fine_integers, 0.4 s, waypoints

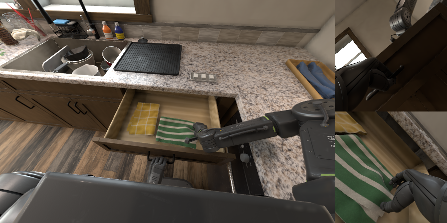R 406 -118 764, 6 0 -100, 100 1 6, 48, tips 13 9 104, 17 69 106, 3 70 105, -11 70 102, -24 73 91. L 237 35 783, 71 -14 -69, -68 13 -72, 0, tips 13 -40 102, 16 -46 105, 3 -39 102, -11 -39 103, -24 -45 93. Base. Head 6 54. Camera 126 9 1344, 58 6 -81, 10 -100 0
40558,-11829,76381,21763,22058,750,4811,1278,906,10431,1737,6928,10562,317,7025,10539,-1054,7032,10230,-2359,7250,9123,23725,3514,78342,-15944,19365,-8230,0,1337,-3952,10204,1637,-4562,10540,345,-3925,10237,-1075,-3928,10260,-2367,-4528,9260,0,0,0,998,9484

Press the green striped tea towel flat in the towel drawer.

40578,-11837,76157,21762,22056,765,4802,1210,927,10435,1733,6943,10563,319,7043,10542,-1058,7014,10229,-2352,7256,9120,23281,3268,78581,-15943,19384,-8222,0,2051,-6955,8105,1663,-2196,9258,349,-3690,10067,-1009,-3769,10173,-2201,-4257,9174,-4,-9,2,997,9484
